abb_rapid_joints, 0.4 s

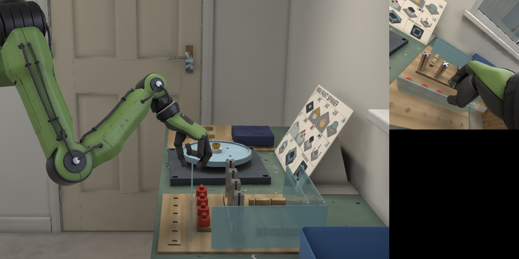R joints 5 25 124 -101 45, 454 -312 168, 0 0 -100, 76 -65 0, 24, tips 15 27 124, 24 66 125, 6 67 125, -10 40 66. Torso joints 764. Base. Camera -262 -1444 627, 52 81 -27, 84 -54 1
MoveAbsJ [4.7,24.9,124.1,-101.3,44.8], vmax, fine, tool0;
g_MoveTo 24.2;
Set_thumb [14.9,27.1,124.0];
Set_index [23.7,66.0,125.2];
Set_middle [6.4,66.6,125.3];
Set_ring [-10.3,40.4,66.1];
Set_torso [763.5];
Set_base [0.0,0.0,0.0];

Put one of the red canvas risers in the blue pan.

MoveAbsJ [3.7,24.3,122.6,-98.3,43.7], vmax, fine, tool0;
Set_thumb [15.0,26.9,124.0];
Set_index [23.2,66.4,125.2];
Set_middle [6.4,66.7,125.4];
Set_ring [-10.2,40.4,66.2];
